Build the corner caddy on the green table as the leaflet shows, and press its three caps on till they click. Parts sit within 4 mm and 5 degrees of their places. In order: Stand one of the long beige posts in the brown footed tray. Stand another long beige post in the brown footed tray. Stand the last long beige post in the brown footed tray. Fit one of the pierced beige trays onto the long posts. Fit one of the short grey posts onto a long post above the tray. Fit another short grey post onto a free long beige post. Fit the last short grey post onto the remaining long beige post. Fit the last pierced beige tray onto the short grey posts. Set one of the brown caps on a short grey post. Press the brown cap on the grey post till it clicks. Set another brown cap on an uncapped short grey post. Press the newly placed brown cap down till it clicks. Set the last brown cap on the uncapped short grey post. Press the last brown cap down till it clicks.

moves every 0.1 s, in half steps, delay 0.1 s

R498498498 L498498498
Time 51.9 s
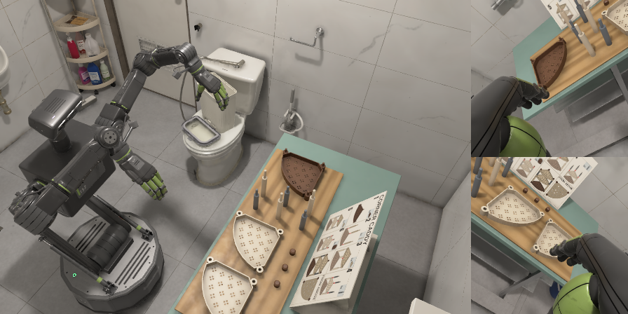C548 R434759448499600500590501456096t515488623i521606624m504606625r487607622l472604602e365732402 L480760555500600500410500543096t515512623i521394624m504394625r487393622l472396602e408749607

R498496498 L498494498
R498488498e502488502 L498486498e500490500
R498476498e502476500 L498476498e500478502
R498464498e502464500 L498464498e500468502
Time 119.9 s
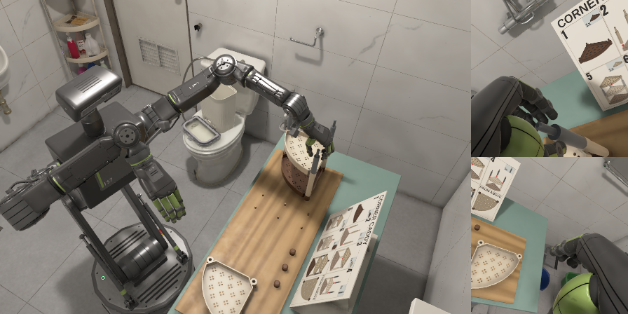C548 R459720405499600500572501431096t515488623i521606624m504606625r487607622l472604602e379692382 L580760487502600499404502528033t515477625i521429626m504429626r487432622l472431609e497710544

L451422512490512499500
L418456518486516499500
L402498517484518497500i500501500
L401530513486516497500
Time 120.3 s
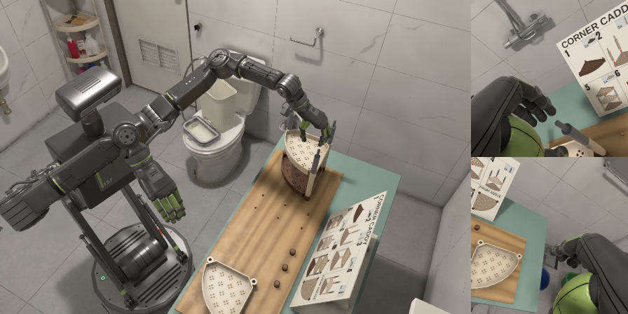C548 R459720404499600500572501431096t515488623i521606624m504606625r487607622l472604602e379692382 L571744489503600492406506535041t515481624i521425626m504425625r487426622l472423609e492710554

L408552501488514495500
L419560490490512493500
L423568478491508491500
L426576468491506489500e507690484
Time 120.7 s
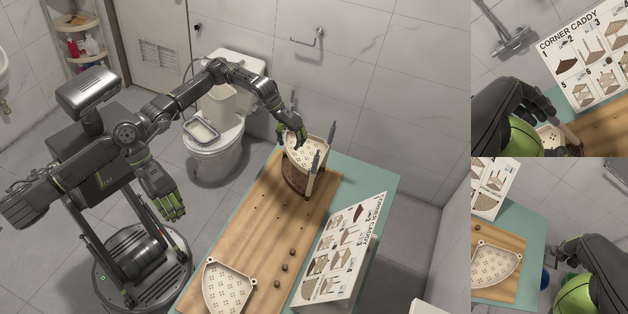C548 R459719405499600500572501431096t515488623i521606624m504606625r487607622l472604602e379693382 L552753489506598481411514543040t515481624i521426626m504425625r487425622l472423609e489735569

L433580459491502485500
L439582455493496483500
L444576446493494481500
L446572438495492482500
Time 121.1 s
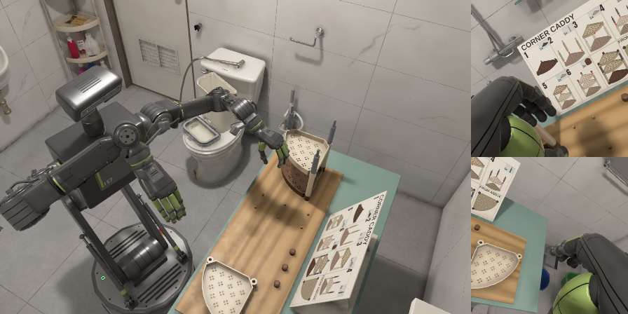C548 R459720404499600500572501431096t515488623i521606624m504606625r487607622l472604602e379693382 L538769481517595475414527543040t515481624i521426626m504425625r487425622l472423609e488768566

L449568430495490484500e508536471
L451564424495488484500e514560441
L450556420497486486500e513588409
L446550416499486486500
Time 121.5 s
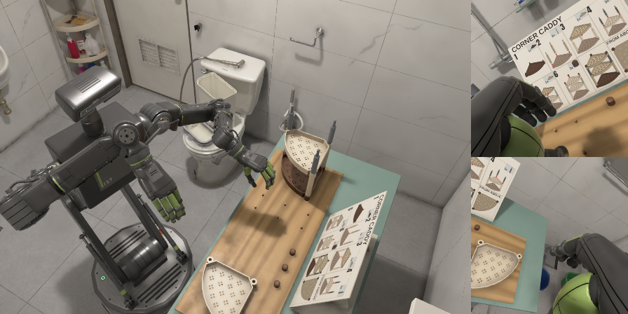C548 R459719405499600500572501431096t515488623i521606624m504606625r487607622l472604602e379693382 L528784466531591473415539535040t515481624i521426626m504425625r487425622l472423609e488778559

L444542412501484488500
L443536410503484488500
L441530409505484490500
L438528411505482492500
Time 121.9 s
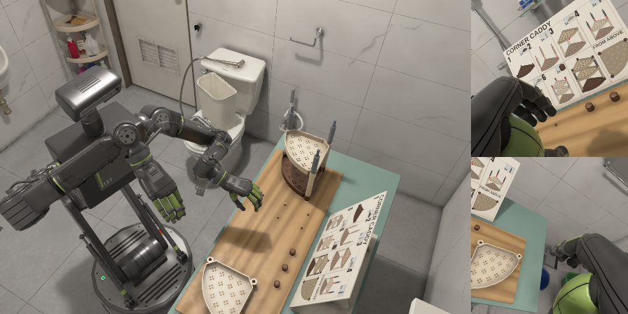C548 R459720404499600500572501431096t515488623i521606624m504606625r487607622l472604602e379692382 L517794447542588477415547525040t515481624i521426626m504425625r487425622l472423609e487798533

L436524411503482492500
L434520413503484492500e437540377
L432520415504486494500e416540384
L430522415504486496500
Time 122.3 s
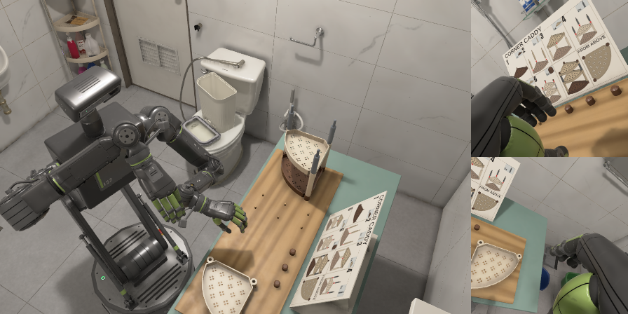C548 R459720404499600500572501431096t515488623i521606624m504606625r487607622l472604602e379692382 L504799429549586485416551515040t515481624i521426626m504425625r487425622l472423609e478808504

L430522419502486496500
L430524419502488496500e448490412
L431526425504490498500e460480419
L435526433502492498500e459478429
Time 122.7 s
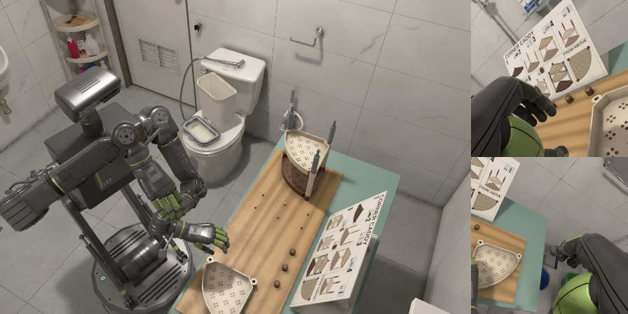C548 R459720404499600500572501431096t515488623i521606624m504606625r487607622l472604602e379692382 L489804411553584492416554508040t515481624i521426626m504425625r487425622l472423609e463810483

L446520448502494498500
L460514465
L479508484
hold
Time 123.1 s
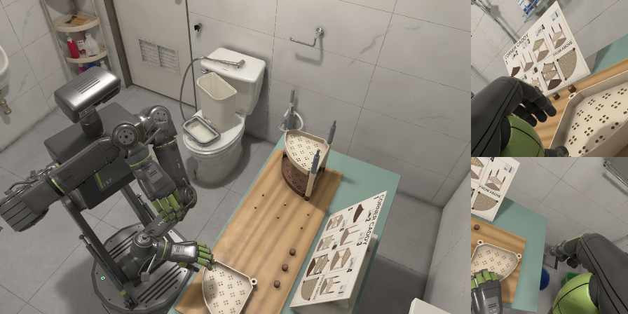C548 R458720404499600500572501431096t515488623i521606624m504606625r487607622l472604602e379692382 L477809399555584497417555505040t515481624i521426626m504425625r487425622l472423609e455806471

hold
L502498502
Lt500497500i500504500m500503500r500503500l501502500
L500512496t500494500i500506500m500505500r500506500l501505500e502496496
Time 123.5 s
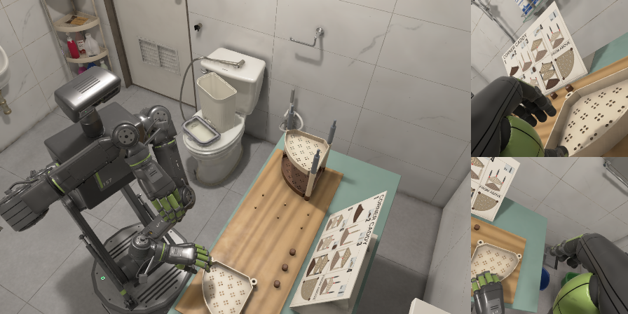C548 R459720404499600500572501431096t515488623i521606624m504606625r487607622l472604602e379692382 L476809398554584496416554506040t515481624i521426626m504425625r487425622l472423609e454806471

L501532488i500507500m500505500e506494494
L503542490t500495500i500507500m500505500r500506500l500504500e512494497
L502540496t500496500i500507500m500505500r500506500l500504500e514494499
L502532502t500496500i500507500m500505500r500506500l500505500e512496501
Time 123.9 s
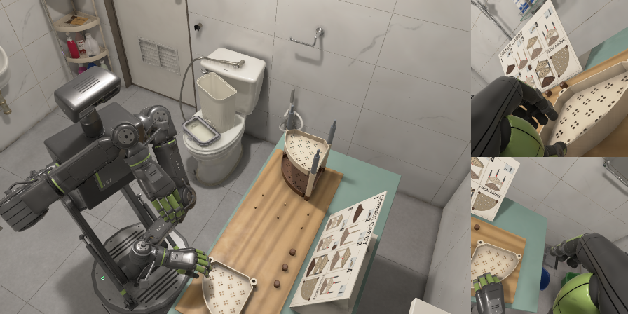C548 R458720404499600500572501431096t515488623i521606624m504606625r487607622l472604602e379693382 L477815396554584497416554506028t515475624i521434626m504431625r487432622l473428609e455805470

L500526504t500495500i500507500m500505500r500506500l500505500e508498503
L500520504t500495500i500507500m500505500r500506500l500505500e508498501
L500512502t500495500i500507500m500506500r500506500l500505500e508496497
L500508502t500495500i500507500m500506500r500506500l500505500e508494497
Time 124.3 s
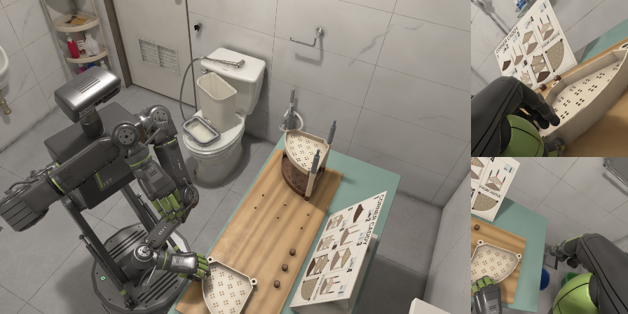C548 R459720404499600500572501431096t515488623i521606624m504606625r487607622l472604602e379692382 L477822396554584496416555506015t515470625i521442626m504437626r487439622l473434609e457805471

L500506502t500495500i500506499m500506500r500506500l500505500e508494497
L500504502500498500500t500495500i500503499m500506500r500506499l500505500e508492497
Lt499500500m500506500l500505500e508492495
Lt500497499i500504499m500501499r500502499l500509500
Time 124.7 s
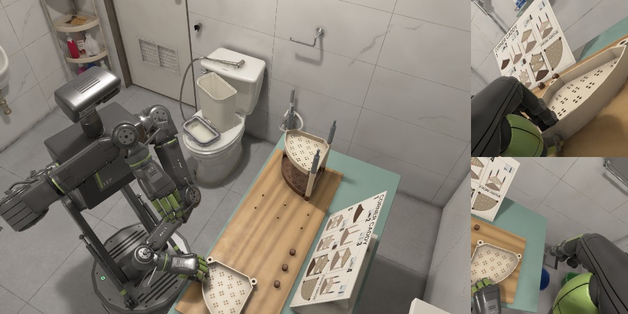C548 R458720404499600500572501431096t515488623i521606624m504606625r487607622l472604602e379692382 L477823396554584496416555505005t515465625i521447626m504445626r487445622l472440609e459803470

Lt500492498i499508498m500500499r501503499l500509500
Lt501486495i499510496m500501498
Lt502484495i499511496r501504498
L500484502e494504502
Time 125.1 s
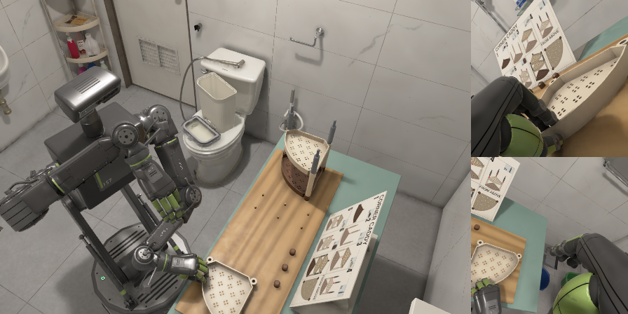C548 R459720404499600500572501431096t515488623i521606624m504606625r487607622l472604602e379693382 L477824396554584497416554505003t515465625i521447626m504446625r487445622l472450610e460803469

L500460502e486508501
L500440502i499511496r500502499e480508499
L498430502e478504494
L498436502e480500493
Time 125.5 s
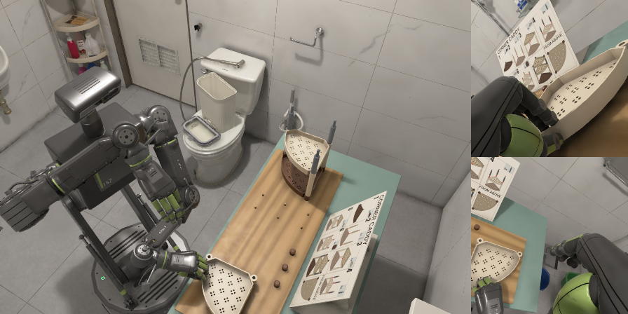C548 R459720404499600500572501431096t515488623i521606624m504606625r487607622l472604602e379693382 L477817396554584497416554505002t515464625i521448626m504447624r488446622l472451609e457804469

L500450502e484500493
L500470502e490500495
hold
hold
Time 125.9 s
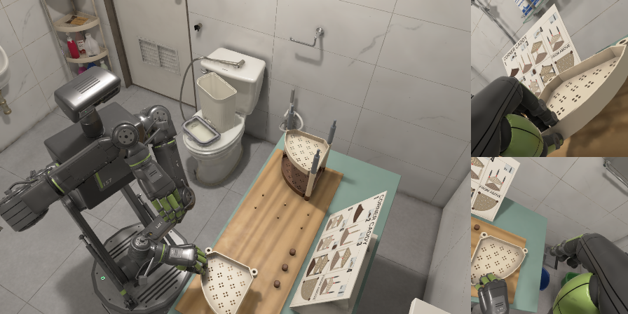C548 R458720404499600500572501431096t515488623i521606624m504606625r487607622l472604602e379692382 L477807396554584497416554505002t515464625i521448626m504447624r487446622l472450609e454804468

hold
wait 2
L500498504
L502498504
hold
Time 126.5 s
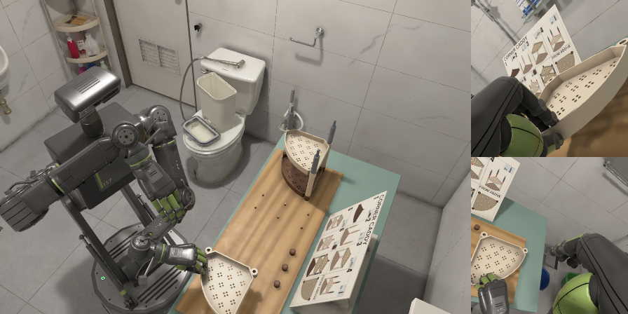C548 R458720404499600500572501431096t515488623i521606624m504606625r487607622l472604602e379692382 L477807396554584497416554505002t515464625i521448626m504447624r487446622l472450609e454804468

hold
L512480521e503508512
L529460540498498500500e504514522
L542446559498496500500e506518527
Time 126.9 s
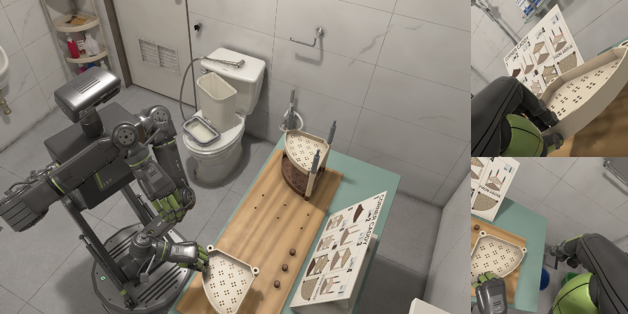C548 R458720404499600500572501431096t515488623i521606624m504606625r487607622l472604602e379692382 L479804399554584497416554505002t515464625i521448626m504447624r487446622l472451609e454805469

L547440568500494500500e508516525
L549436572500494498500e512512523
L549434572500496498500e516506521
L549436572e519502519
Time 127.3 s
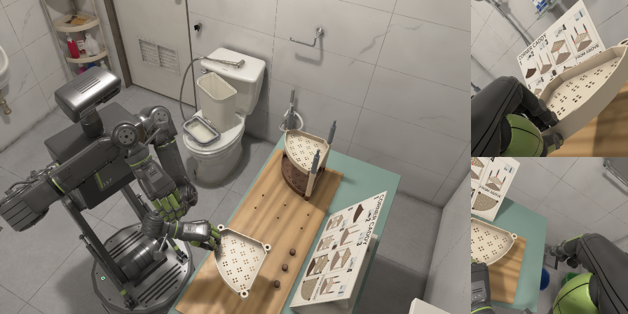C548 R459720404499600500572501431096t515488623i521606624m504606625r487607622l472604602e379693382 L489792413554584499416554502002t515464625i521448626m504447624r487446622l472451609e456808474

L549438572500498500500e521500516
L549436574498496498500e525496514
L547436574e527494510
L547438574e529492508
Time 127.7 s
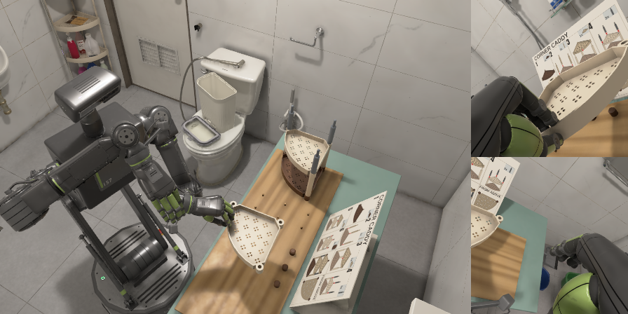C548 R459720404499600500572501431096t515488623i521606624m504606625r487607622l472604602e379692382 L500778428553585499415553500002t515464625i521448626m504447624r487446622l472451609e461808478

L547440576e532488506
L546440578e532484506
L546440578e534482505
L546444580500502498500e534480505
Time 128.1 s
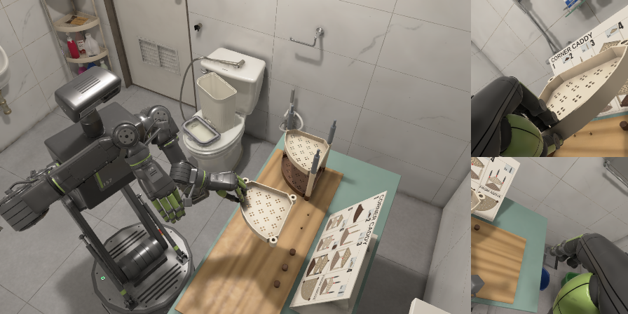C548 R459719404499600500572501431096t515488623i521606624m504606625r487607622l472604602e379692382 L511766445553585499415553500002t515464625i521448626m504447624r487446622l472451609e467806479

L546444582e536476503
L546446580e538472503
L546448582498500498500e540470503
L546452584498502498500e542468505
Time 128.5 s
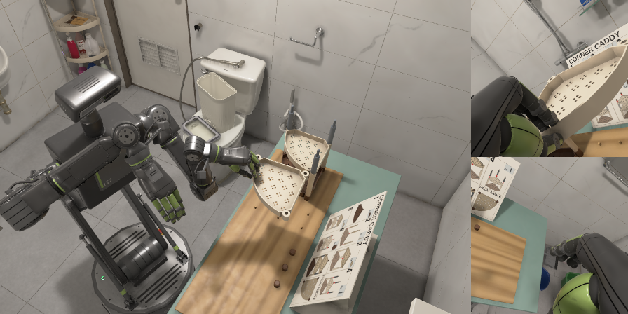C548 R459720404499600500572501431096t515488623i521606624m504606625r487607622l472604602e379692382 L521755462553585499415553501002t515464625i521448626m504447624r487446622l472451609e475801480

L548456588e541466511
L548460588500502500500e543466517
L548462588e544464523
L548466590500502498500e542466525
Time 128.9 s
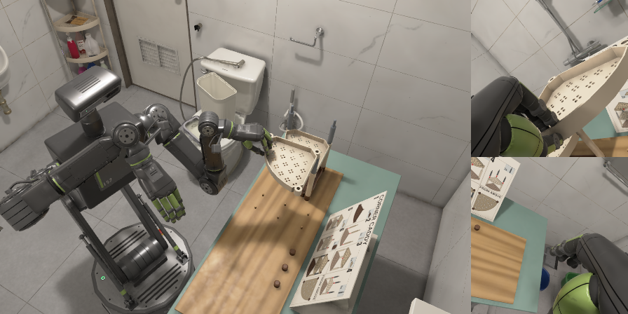C548 R459719405499600500572501431096t515488623i521606624m504606625r487607622l472604602e379692382 L532747480553585498415553502002t515464625i521448626m504447624r487446622l472451609e484793482

L548472590e533466510
L545478592498502500500e533466516
L545482592e534470531
L545490594500502500500t503485495
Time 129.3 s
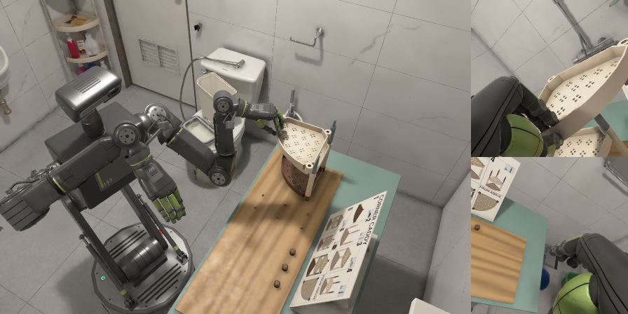C548 R459720404499600500572501431096t515488623i521606624m504606625r487607622l472604602e379693382 L543742500552585496415552503002t515464625i521448626m504447624r487446622l472451609e493785486

L545496594
L541502591500502500500
L536506581500502500500
L526504560500502500500
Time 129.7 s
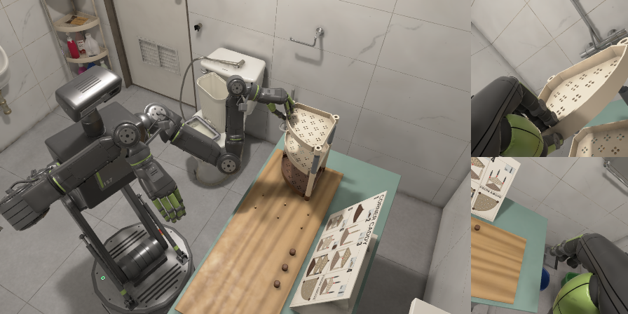C548 R459720405499600500572501431096t515488623i521606624m504606625r487607622l472604602e379692382 L554742519551586495414551505002t515464625i521448626m504447624r487446622l472451609e499780496

L515504539
L505500518
hold
hold
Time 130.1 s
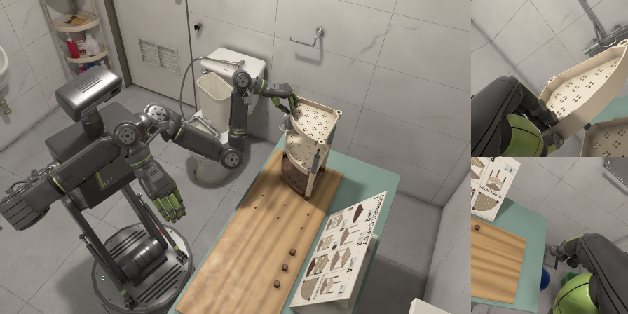C548 R459720405499600500572501431096t515488623i521606624m504606625r487607622l472604602e379693382 L557744527550586495414550506002t515464625i521448626m504447624r487446622l472451609e501779502

hold
hold
hold
L494496500
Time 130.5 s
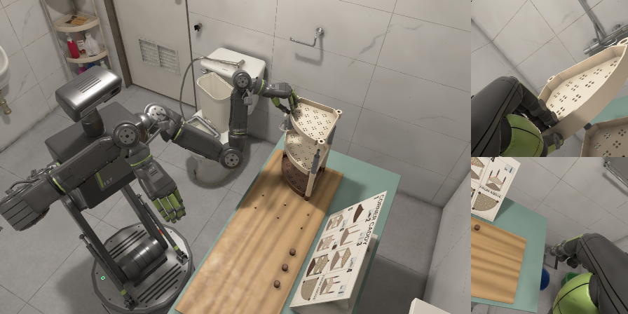C548 R459720405499600500572501431096t515488623i521606624m504606625r487607622l472604602e379693382 L557744527550586495414551505002t515464625i521448626m504447624r487446622l472451609e501779502

L494496498
hold
hold
hold
L492506503498498500500
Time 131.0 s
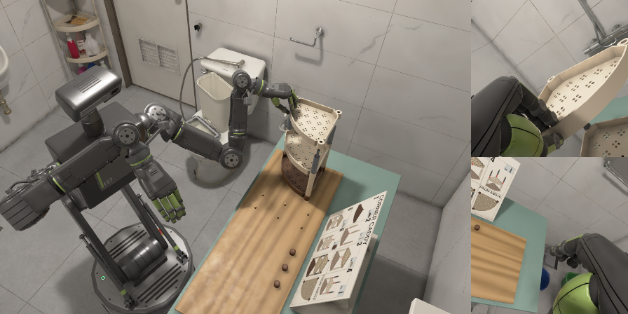C548 R459720405499600500572501431096t515488623i521606624m504606625r487607622l472604602e379692382 L557744526550586495414551506002t515464625i521448626m504447624r487446622l472451609e501780501

L489516507498496500500
L492518505
L494518502
L496522500
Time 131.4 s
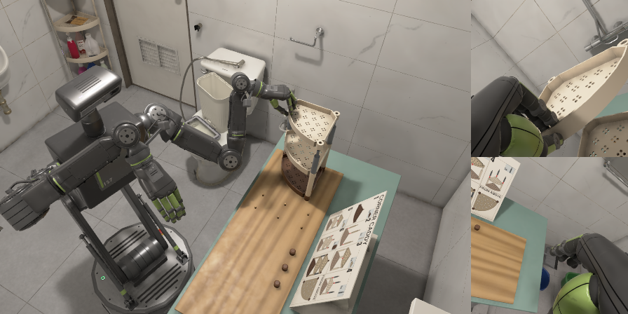C548 R459720405499600500572501431096t515488623i521606624m504606625r487607622l472604602e379692382 L556747527550586496414550504002t515464625i521448626m504447624r487446622l472451609e500782501

L496526500
L498526500
L498526500
L496522500
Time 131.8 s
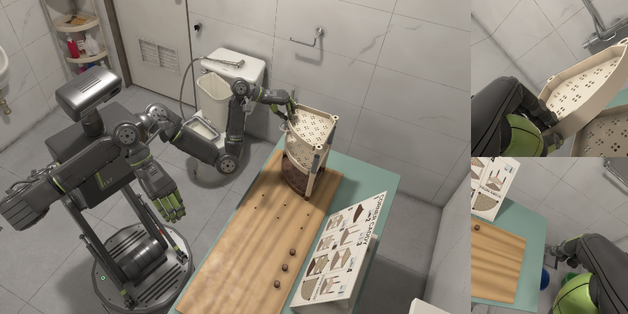C548 R459720405499600500572501431096t515488623i521606624m504606625r487607622l472604602e379692382 L556753527550586496414550504002t515464625i521448626m504447624r487446622l472451609e497787500

L496518500
L496508500
L496500500
hold
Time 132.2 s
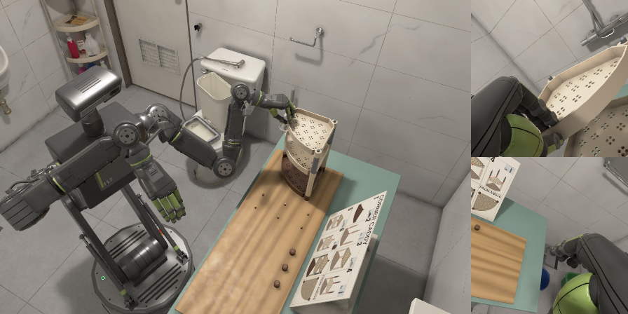C548 R459720405499600500572501431096t515488623i521606624m504606625r487607622l472604602e379692382 L556757527550586496414550504002t515464625i521448626m504447624r487446622l472451609e494790499

hold
Lt502492498i499505498m501500500r500501500
L498492500t500499500i500501500m500501500r500501500
L498488500t500502500i500498500m500498500r500498500l500498500
L496484500t500504500i500496500m499496500r500495500l501498499
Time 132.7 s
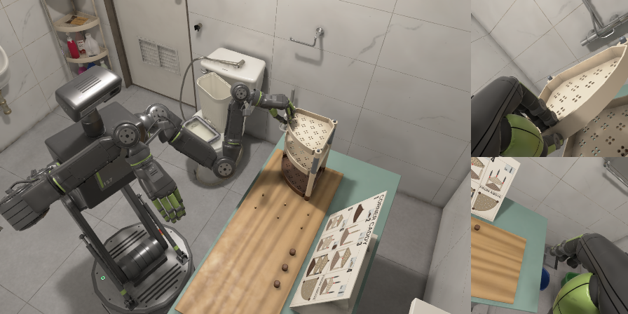C548 R459720405499600500572501431096t515488623i521606624m504606625r487607622l472604602e379692382 L556757527550586496414550504003t515465625i521447626m504447625r487445622l472451609e494790499

L496464498500500500500t500509499i500486499m500489500r499485501l500488500
L495446490502502502500t500518499i500479499m500485500r500484499l499475500e530456504
L487456453503506508500t500512499i500484499m500486500r501489499l499477501
L480478416503510512500t500507500i500490500m500489501r501492499
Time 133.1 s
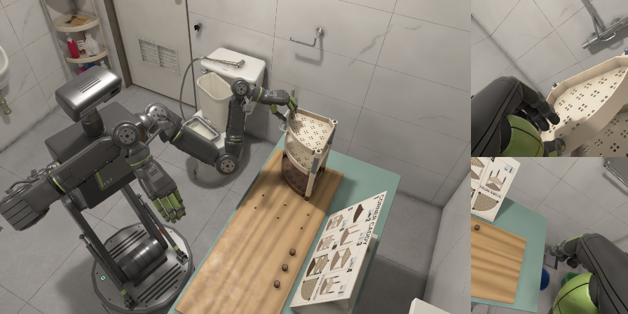C548 R459720405499600500572501431096t515488623i521606624m504606625r487607622l472604602e379693382 L556750526550587496413550504023t515474624i521435626m504437624r487433623l472439610e498785500

L477496398503510514500l501494499
L480508394503508512500
L484518397503508512500t500499500
L485524401503508512500
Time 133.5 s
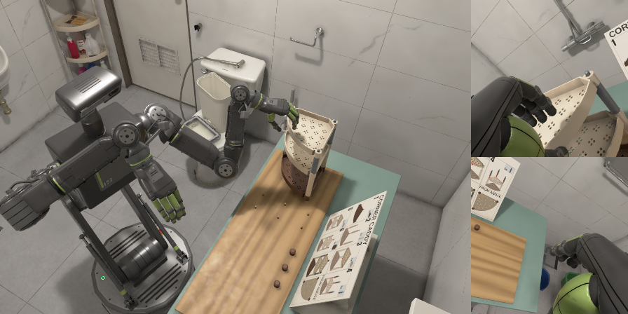C548 R459720404499600500572501431096t515488623i521606624m504606625r487607622l472604602e379693382 L552749506541591495410541511041t515482624i521426626m504426625r488425622l472423609e496784492

L489532403503508512500
L493538405501508510500
L497546406501508512500
L501550410503506512500
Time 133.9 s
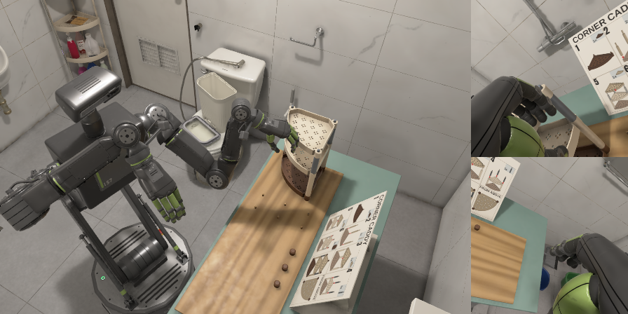C548 R459720405499600500572501431096t515488623i521606624m504606625r487607622l472604602e379693382 L550756485532594495407533517040t515481624i521425626m504426625r488425622l473423609e489788483

L504558412503506512500
L508562418501508512500
L510566423501508512500
L512568425501506510500
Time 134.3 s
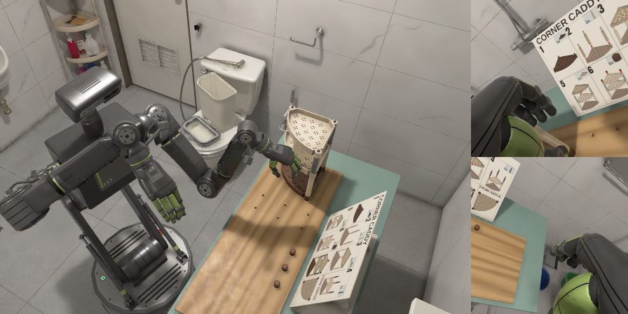C548 R459720404499600500572501431096t515488623i521606624m504606625r487607622l472604602e379693382 L551769466523597496405523523040t515481624i521425626m504426625r488425622l473423609e481793477

L511570427501506510500e483520507
L513572427501506510500e502520532
L515572431503506510500e517514543
L515574431501506512500e523506540
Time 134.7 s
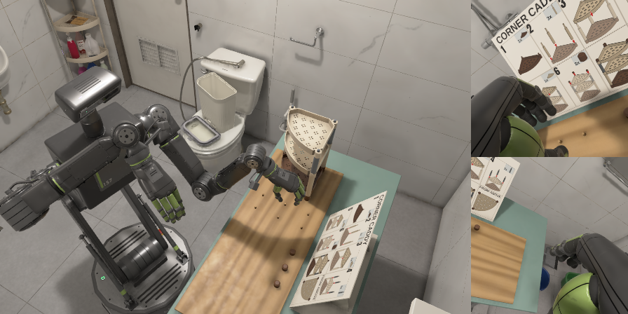C548 R459719404499600500572501431096t515488623i521606624m504606625r487607622l472604602e379692382 L553785450515599497405515528040t515481624i521425626m504426625r488425622l473423609e478797478

L515574431501506512500e526498534
L515572431501506510500e528488528
L515568435501506510500e529480518
L512560441501506508500e526476506
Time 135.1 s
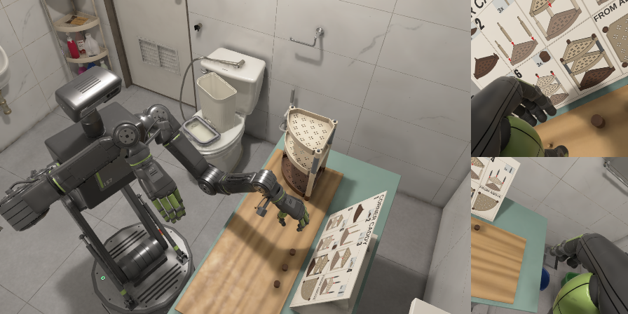C548 R459720405499600500572501431096t515488623i521606624m504606625r487607622l472604602e379692382 L556802434506600499406506532040t515481624i521425626m504426625r488425622l473423609e483796485

L509544455500504506500e520478499
L506526470500502504500e512482495
L503510486
hold
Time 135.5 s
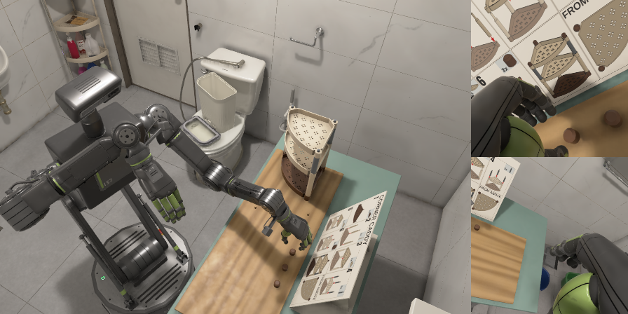C548 R459720404499600500572501431096t515488623i521606624m504606625r487607622l472604602e379692382 L558813424500600500406500535040t515481624i521425626m504426625r488425622l473423609e487792485

hold
hold
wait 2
L500498502
hold
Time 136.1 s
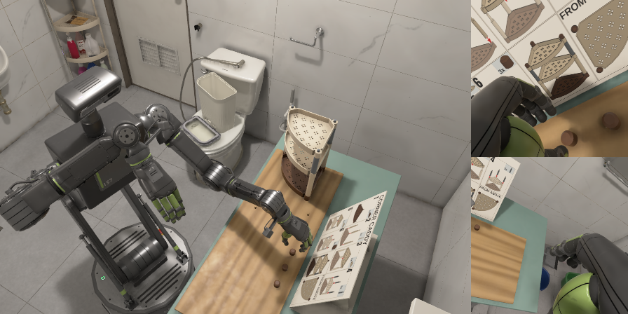C548 R459720404499600500572501431096t515488623i521606624m504606625r487607622l472604602e379692382 L559813423500600500406500535040t515481624i521425626m504426625r488425622l473423609e488792485

hold
hold
L498518502t500495500i500506500m500505500r500505500l500506500
L498538502
L496546502i500506500m500505500r500505500l500506500
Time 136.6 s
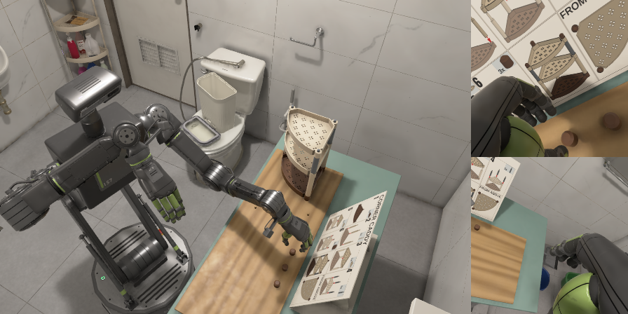C548 R459720404499600500572501431096t515488623i521606624m504606625r487607622l472604602e379692382 L559814424500600500406500535038t515480624i521426626m504427625r488426622l473424609e487792485

L498538502t500496500i500506500m500505500r500505500l500505500
L498528502i500506500m500505500r500505500l500505500
L498516500t500496500i500506500m500505500r500505500l500505500
L496506500t500496500i500506500m500505500r500505500l500504500
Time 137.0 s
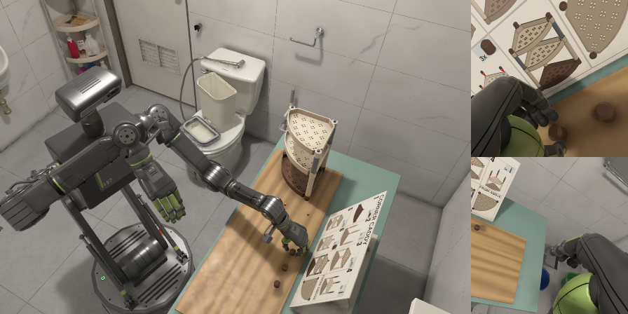C548 R459720404499600500572501431096t515488623i521606624m504606625r487607622l472604602e379692382 L559823424500600500406500535025t515474624i521435626m504434625r488433622l472432609e485795487

Lt500496500i500506500m500505500r500505500l500504500
Lt500496500i500506500m500505500r500505500l500504500
L498494500t500501500i500502500m500506500r500505500l500504500
L498482500m500503500r500505500l500504500
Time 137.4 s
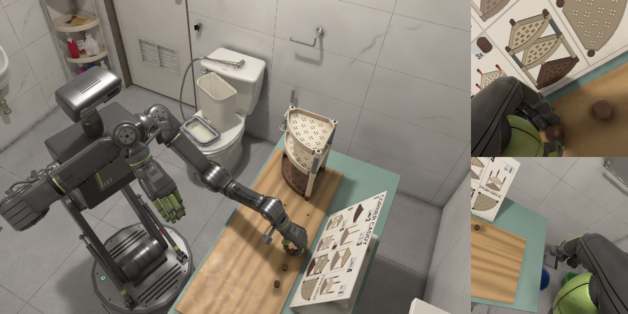C548 R459720404499600500572501431096t515488623i521606624m504606625r487607622l472604602e379692382 L559825424500600500406500535016t515471625i522441626m504440626r488439622l472437609e485795487

L498466500t500494498i499505498m500501499r500507500l500507500
L498446502t500487497i499507498
L498436502t500489498i499505498
L498456500t501491498
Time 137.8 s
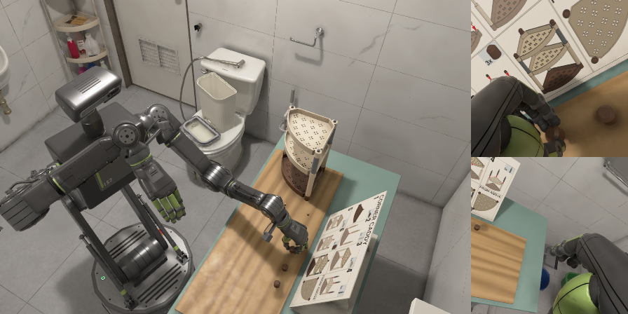C548 R459720404499600500572501431096t515488623i521606624m504606625r487607622l472604602e379692382 L559818424500600500406500535015t515471624i521442626m503441626r488446622l472444609e486794486

Li500506498m501503499
Li500507498
hold
L500494504
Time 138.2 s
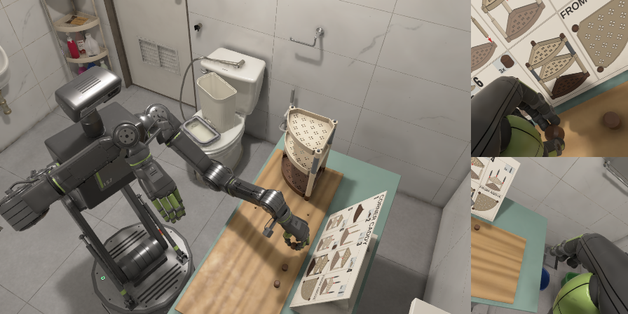C548 R459720404499600500572501431096t515488623i521606624m504606625r487607622l472604602e379692382 L559813424500600500406500535015t515470624i521441626m504440626r488447622l472445609e487792485

L512478523498496500500
L527458544498490500500
L539440563498486500500t502491498
L545432572498484498500
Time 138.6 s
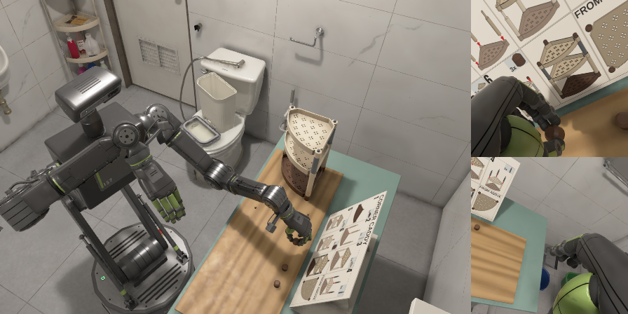C548 R459720404499600500572501431096t515488623i521606624m504606625r487607622l472604602e379692382 L562809428500600499405500532015t515471624i522442626m504440626r488447622l472445609e489791487

L549428576498482498500
L549428576500482500500i499507498
L549426574500484500500
L547426572500484498500t501490498
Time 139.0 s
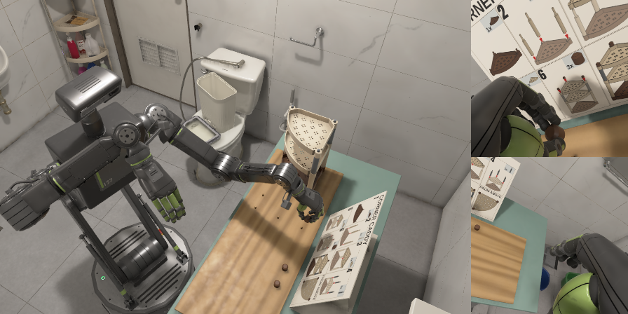C548 R459720405499600500572501431096t515488623i521606624m504606625r487607622l472604602e379692382 L573795444501600498402501520015t515471624i521442626m504440626r488447622l472445609e496783491

L545426572500484498500m500503498
L547426574500482498500
L545426573500482498500t501490497i499508497
L543426573500484498500
